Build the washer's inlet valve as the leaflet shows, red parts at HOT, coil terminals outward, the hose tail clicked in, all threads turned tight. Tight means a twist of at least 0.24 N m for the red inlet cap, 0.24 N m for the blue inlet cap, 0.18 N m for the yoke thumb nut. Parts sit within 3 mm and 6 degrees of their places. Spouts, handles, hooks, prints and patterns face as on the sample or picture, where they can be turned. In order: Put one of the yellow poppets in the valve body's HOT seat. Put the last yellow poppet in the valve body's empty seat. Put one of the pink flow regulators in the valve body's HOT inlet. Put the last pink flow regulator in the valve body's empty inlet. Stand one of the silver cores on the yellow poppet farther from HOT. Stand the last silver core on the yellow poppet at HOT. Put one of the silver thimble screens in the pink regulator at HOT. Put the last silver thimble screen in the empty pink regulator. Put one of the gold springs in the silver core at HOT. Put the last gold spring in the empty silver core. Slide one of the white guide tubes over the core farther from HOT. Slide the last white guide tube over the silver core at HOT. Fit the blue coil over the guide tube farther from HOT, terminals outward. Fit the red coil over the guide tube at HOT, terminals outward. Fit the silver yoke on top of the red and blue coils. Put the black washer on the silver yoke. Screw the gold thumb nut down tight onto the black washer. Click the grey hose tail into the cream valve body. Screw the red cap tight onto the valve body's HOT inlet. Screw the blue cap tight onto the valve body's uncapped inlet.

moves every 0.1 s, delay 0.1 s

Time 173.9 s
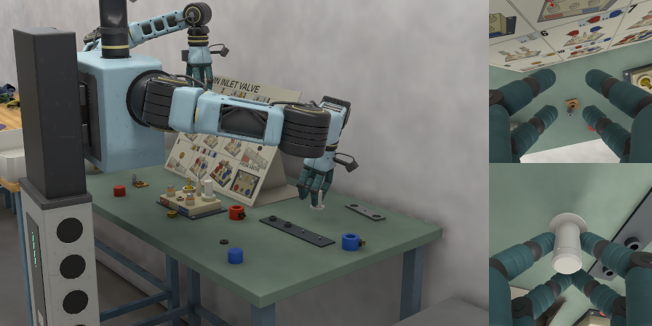C516 R540630639479597512451500413015t519482631i519514631m481507630r481496630e527571560 L467580732500600500535500406024t519520631i519480631m481481631r481519631e395548747

hold
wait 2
R499495500
R498488500
R494476503
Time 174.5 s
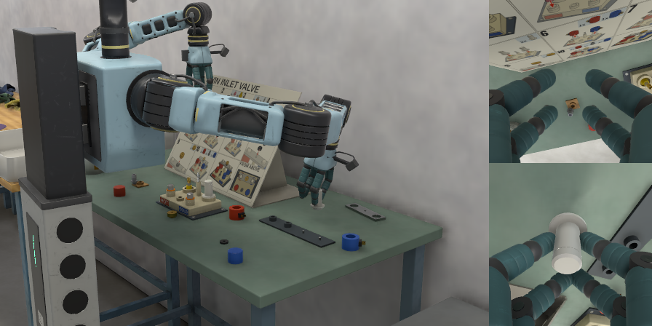C516 R540629639479597512451500413015t519482631i519514631m481507630r481496630e527570560 L467580732500600500535500406024t519520631i519480631m481481631r481519631e395548747

R488466507
R475463516
R462465526
R451474534
